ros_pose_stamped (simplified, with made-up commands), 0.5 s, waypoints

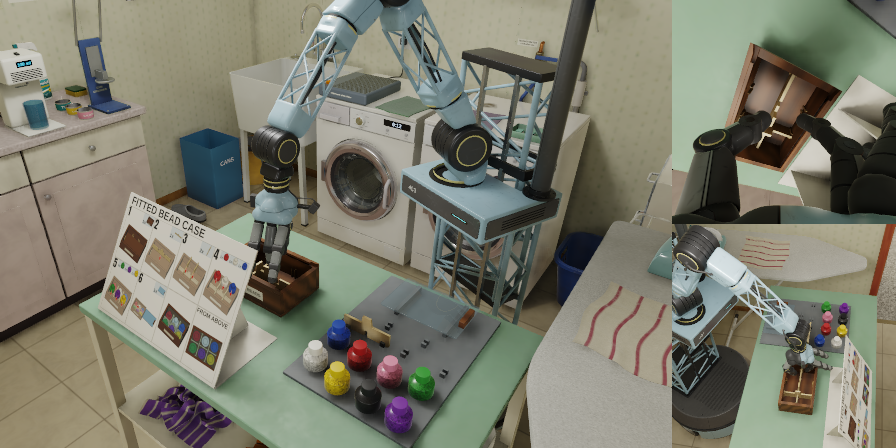R 658 29 943, 4 3 -100, 70 71 5, 33, tips 0 -29 176, 30 124 157, 0 27 178, -30 123 159. Camera 1099 1036 1670, -45 -74 -51, -86 51 1
pose: {position: {x: 0.6580, y: 0.0290, z: 0.9428}, orientation: {x: 0.379, y: 0.925, z: 0.021, w: 0.014}}
gripper: {position: 0.0333}
thumb: {thumb_x: 0.0000, thumb_y: -0.0293, thumb_z: 0.1757}
index: {index_x: 0.0303, index_y: 0.1242, index_z: 0.1568}
middle: {middle_x: 0.0000, middle_y: 0.0273, middle_z: 0.1782}
ring: {ring_x: -0.0303, ring_y: 0.1227, ring_z: 0.1589}

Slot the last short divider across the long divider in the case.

pose: {position: {x: 0.6094, y: 0.1534, z: 0.9414}, orientation: {x: 0.093, y: 0.995, z: 0.022, w: 0.008}}
gripper: {position: 0.0336}
thumb: {thumb_x: 0.0000, thumb_y: -0.0286, thumb_z: 0.1755}
index: {index_x: 0.0303, index_y: 0.1243, index_z: 0.1567}
middle: {middle_x: 0.0000, middle_y: 0.0266, middle_z: 0.1781}
ring: {ring_x: -0.0303, ring_y: 0.1258, ring_z: 0.1565}
